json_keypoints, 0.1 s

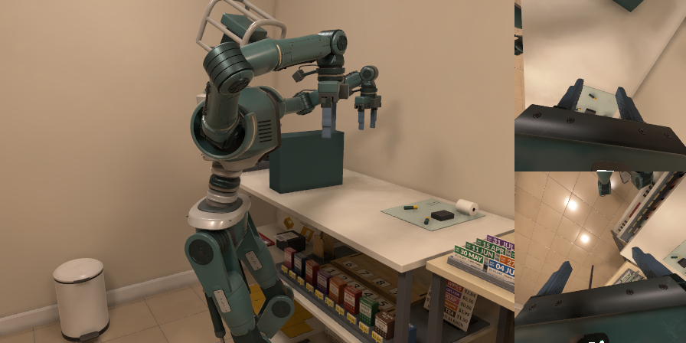R 344 -238 396, 0 0 -100, 0 100 0, 110. L 423 475 305, 0 1 -100, 62 78 1, 60. Base. Camera 456 -1325 562, -26 93 -24, 96 26 -2
{"right": {"points": [343.8, -237.9, 516.1, 343.7, -302.6, 396.0, 343.7, -172.6, 396.2]}, "left": {"points": [422.4, 474.0, 425.5, 447.4, 506.0, 305.8, 397.9, 443.8, 305.2]}, "base": [0.0, 0.0, 0.000]}

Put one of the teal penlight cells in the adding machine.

{"right": {"points": [342.5, -236.8, 516.7, 342.5, -301.8, 396.7, 342.5, -171.8, 396.7]}, "left": {"points": [420.8, 474.9, 425.7, 446.1, 506.9, 306.0, 396.7, 444.6, 305.3]}, "base": [13.5, -6.6, -0.072]}
